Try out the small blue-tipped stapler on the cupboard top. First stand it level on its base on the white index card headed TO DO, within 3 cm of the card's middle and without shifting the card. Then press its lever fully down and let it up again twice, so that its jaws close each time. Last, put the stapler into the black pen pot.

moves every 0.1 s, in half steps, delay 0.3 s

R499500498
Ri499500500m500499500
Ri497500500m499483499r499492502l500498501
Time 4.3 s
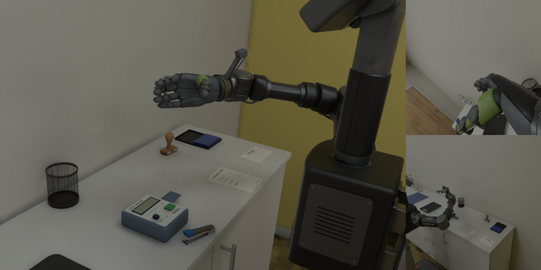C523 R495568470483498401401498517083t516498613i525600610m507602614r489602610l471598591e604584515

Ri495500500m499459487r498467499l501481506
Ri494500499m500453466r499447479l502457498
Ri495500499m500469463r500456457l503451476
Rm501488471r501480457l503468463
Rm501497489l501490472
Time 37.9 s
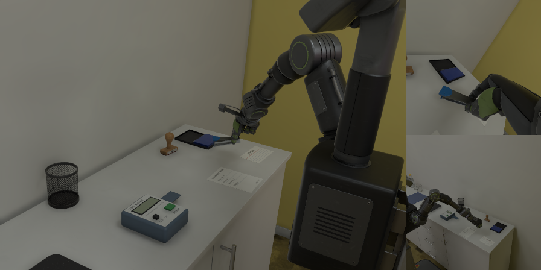C523 R534636574481597514513488598004t517535613i522559612m506551561r488548555l474545551e568546488

R421476447508464482500e500494487
R421476447508466482500
R421476447508466482500
R421476447508464482500
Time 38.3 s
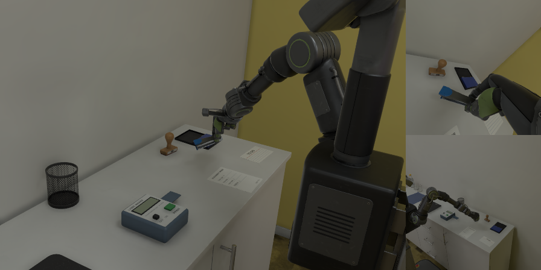C523 R521632566489598515489484598004t517535613i522559612m506551561r488548555l474545551e565544483

R424478448508464482500
R424478448508464485500t506521492
R424478448510464485500e490506503
R423478446512464489500e484506495
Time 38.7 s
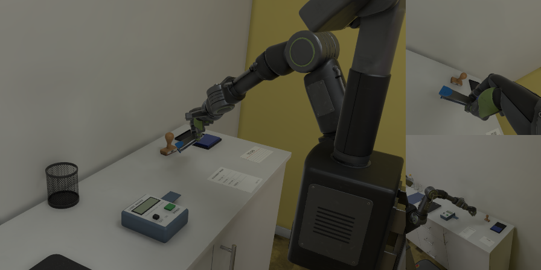C523 R502627554499598521460481589004t517535613i522559612m506551561r488548555l474545551e564543480

R423478446516464491500e476504486
R425478445517464493500e473504480
R424480443518464495500e473506480
R425480445518464495500
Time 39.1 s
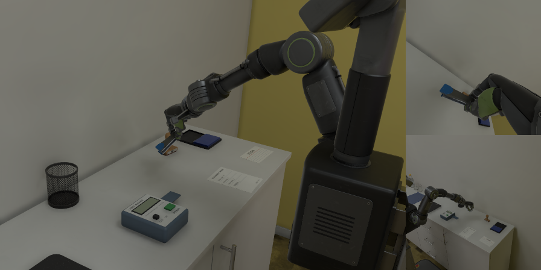C523 R487623544503596528436480575004t518535614i522559612m506551561r488548555l474545551e562544480

R424480448518464495500
R423478446518462495500
R425478445518462495500
R428478446518464495500
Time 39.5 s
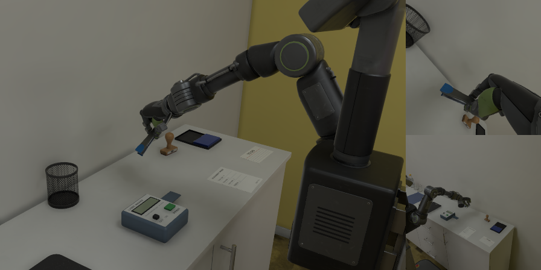C523 R473619535500592539421476556004t519535614i522559612m506551561r488548555l474545551e556545476

R427480449518464495500
R426480447518464495500
R426482447517464493500
R426484447516464496500
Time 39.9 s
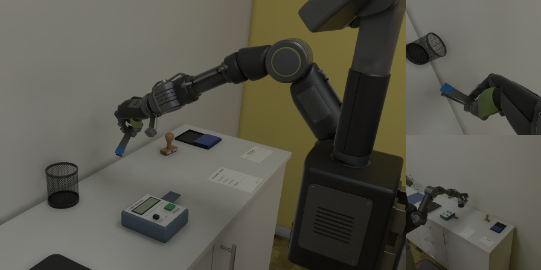C523 R455615523492586550407475527004t519535614i522559612m506551561r488548555l474545551e551548474

R427490449516464496500
R426496447518462495500
R427500449518462495500
R427500449518464495500
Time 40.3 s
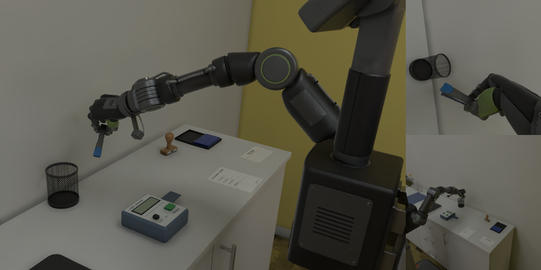C523 R439611513482580557403478500004t519535614i522559612m506551561r488548555l474545551e545554476

R437500455516468496500
R455500467512476496500
R476500481506486499500
R488498491504492500500
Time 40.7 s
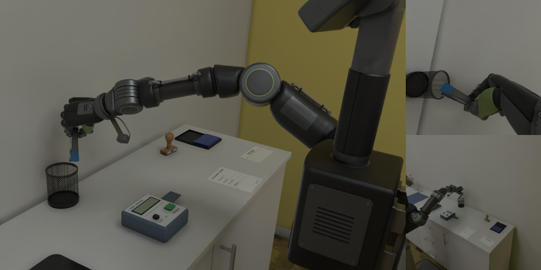C523 R423611502469574560405484472004t519535614i522559612m506551561r488548555l474545551e537566479

R494498494
R498498496501498502500
hold
hold
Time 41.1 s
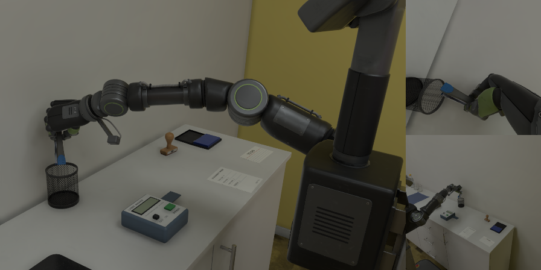C523 R416611498464571560409488460004t519535614i522559612m506551561r488548555l474545551e532575478

hold
hold
hold
R503498496
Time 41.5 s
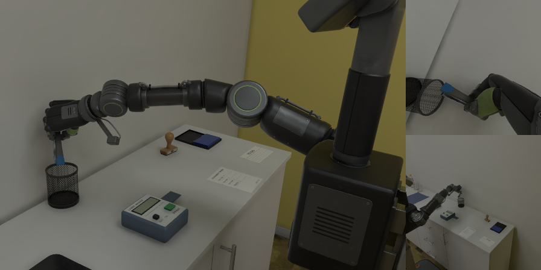C523 R416611498463571560410487459004t519535614i522559612m506551561r488548555l474545551e532575478

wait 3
R504502500501502497500
R506510503502504495500
R509524504502506495500
R508538502502506495500
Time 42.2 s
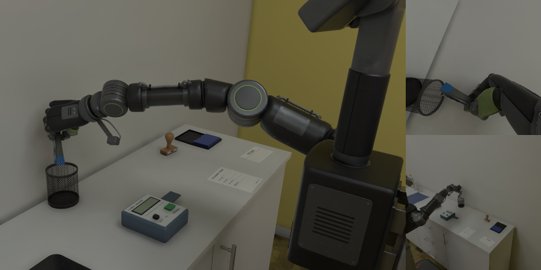C523 R416611498463571560410487459004t519535614i522559612m506551561r488548555l474545551e532575478

R507554501502504495500t505522491i501485494
R504564500
R502568499
R501560497i498482493
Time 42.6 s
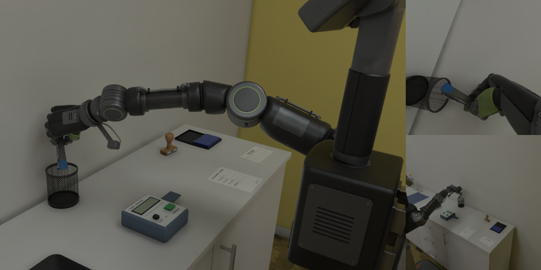C523 R417615499467571562408490462004t519535614i522559612m506551561r488548555l474545551e532576477

R503548496
R504536498e496516500
R502524499i503485495e496516502
R502514499e498510501
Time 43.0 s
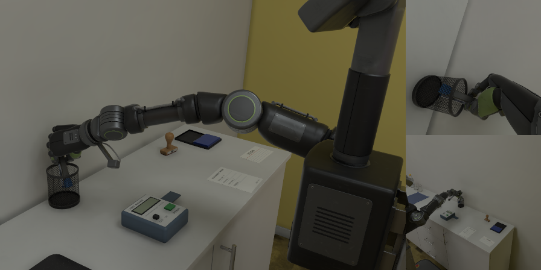C523 R417629499469572563407492463003t520536613i524560612m506551561r488548555l474545551e530580476

Re496506502
Rt502521491i502484494
R502498499500502500500
hold
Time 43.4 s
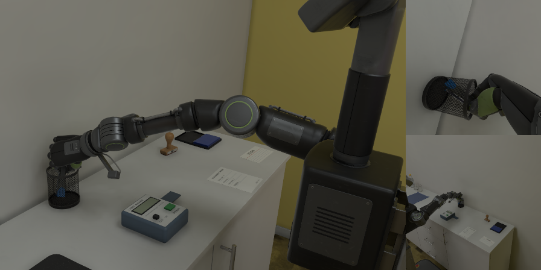C523 R418635499469572562407492463004t521535613i521560612m506551561r488548555l474545551e529583476

Ri498482493
Rt503515494i497483493
Rt501505499i499495499
Rt501500500i504500500
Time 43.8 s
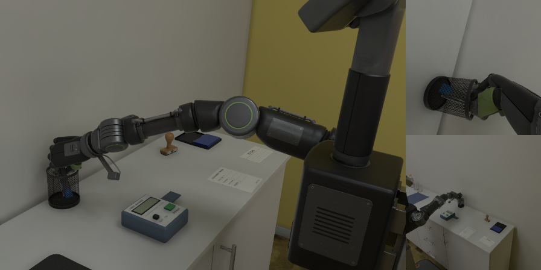C523 R418636499470572563407492464003t519536613i525560612m506551561r488548555l474545551e529583476

Rt500500499i504501501
Rt500499499i502502500
Rt500499500i501503501
Rt499496500i499507501m500499503r500500501l500500501
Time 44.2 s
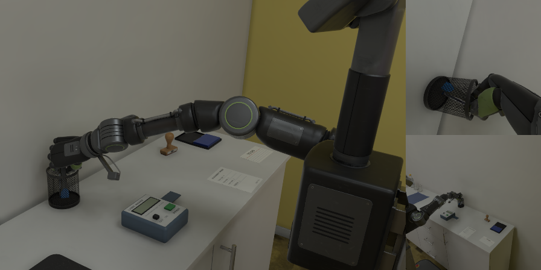C523 R418636499470572563407492464005t519534614i523561612m506551561r488548555l474545551e529583476

Rt498495500i497507501m500500505r500498503l500499502
Rt497496500i495505500m500500505r500499505l500499505
Rm500500505r500499503
Rt498499500i497500500m500500504r500500505l500499504
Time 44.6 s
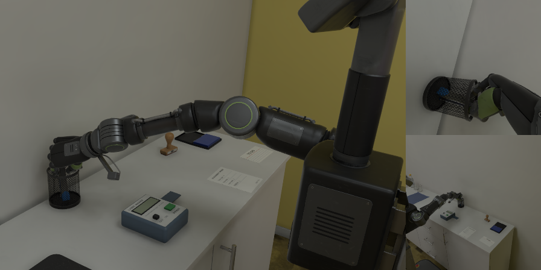C523 R418636499470572563407492464009t519532613i525565613m506551562r488548556l474545551e529583476

Rt499500500i498500500m500500504l500500503
hold
R501496497t500495500i498504500
R503484496t500490500i498510500
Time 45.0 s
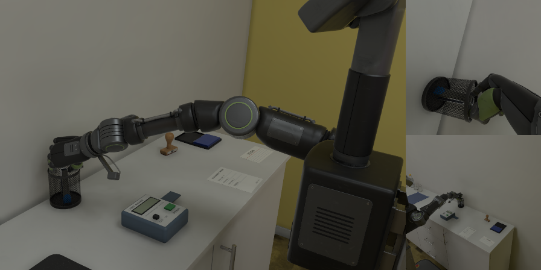C523 R418636499470572563407492464015t516529613i520570613m506550568r488546561l474544556e529583476

R504466495t500489500i498510500
R511442492t500490500i498510499
R519428490i499507499
R534424486t500499500i500502500
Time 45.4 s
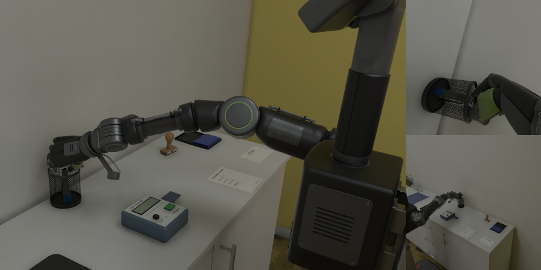C523 R418635499470572563407493464018t516526613i518571613m506550570r488546563l474544558e529583476

R547432486t500503500i500501500
R543448488
R532464492500500500500
R515482494
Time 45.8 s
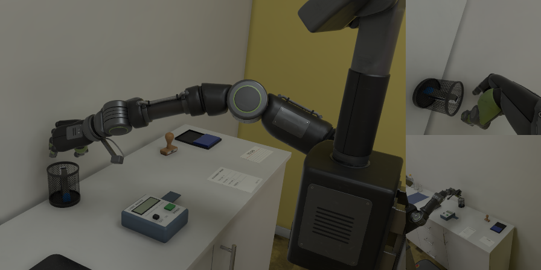C523 R421622497469572563407492464031t516517613i517579613m506550571r488546563l474544558e533571477

R506494499
hold
hold
hold
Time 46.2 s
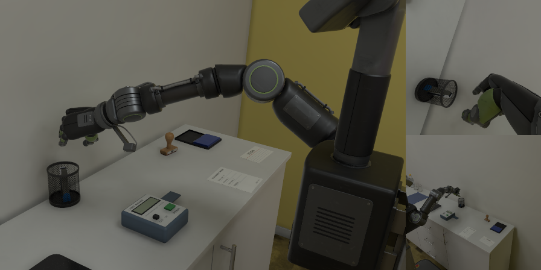C523 R428614495469571563407492463028t516520613i517579613m507550571r488546563l474544558e539561477

hold
R501498497
hold
hold
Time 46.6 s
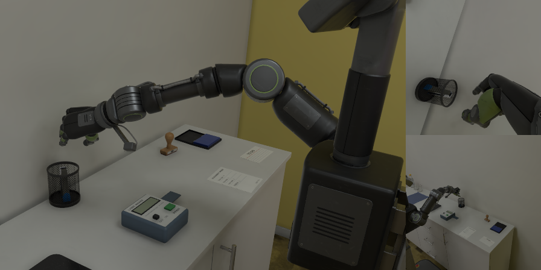C523 R428614495469572563407492464028t516521613i517579613m507550571r488546563l474544558e540561477

hold
hold
hold
hold
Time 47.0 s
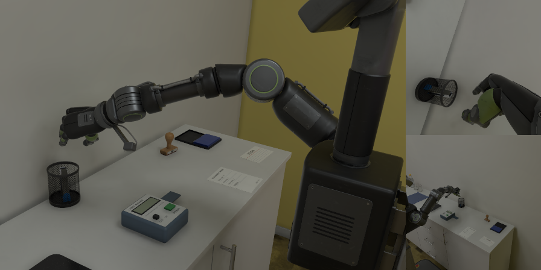C523 R428614495469572563407492464028t516521613i517579613m507550571r488546563l474544558e539561477

done
